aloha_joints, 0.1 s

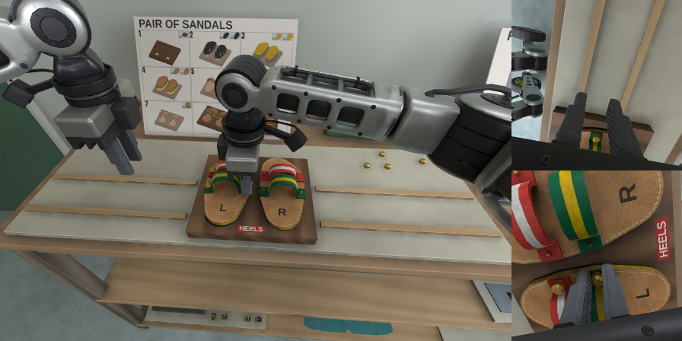R joints 81 7 -84 85 81 -94 -11, 425 38 68, 0 0 -100, -100 2 0, 13. L joints 84 56 -72 114 92 -103 -33, 400 235 147, 0 0 -100, 100 0 0, 24. Torso joints 351. Base. Head 3 46. Camera 120 4 426, 69 4 -72, 5 -100 0
[1.459, 0.983, -1.260, 1.984, 1.602, -1.793, -0.578, 0.22, 1.413, 0.120, -1.469, 1.487, 1.408, -1.642, -0.194, 0.12, 0.351, 0.000, 0.000, 0.000, 0.053, 0.802]

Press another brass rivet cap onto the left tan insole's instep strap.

[1.458, 0.982, -1.260, 1.984, 1.601, -1.793, -0.578, 0.22, 1.412, 0.121, -1.471, 1.487, 1.406, -1.644, -0.193, 0.00, 0.351, 0.000, 0.000, 0.000, 0.051, 0.801]
